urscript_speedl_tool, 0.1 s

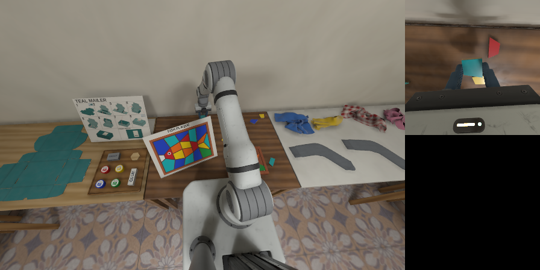R 4 762 687, 0 100 1, 98 0 19, 39. Base. Camera 820, 0 83 56, 100 0 0

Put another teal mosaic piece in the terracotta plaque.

speedl(in_tool([-0.100, 0.160, -0.019, -0.01, 0.00, 1.47]), a=5)
rq_move(176)
set_base([0.000, 0.000, 0.00])
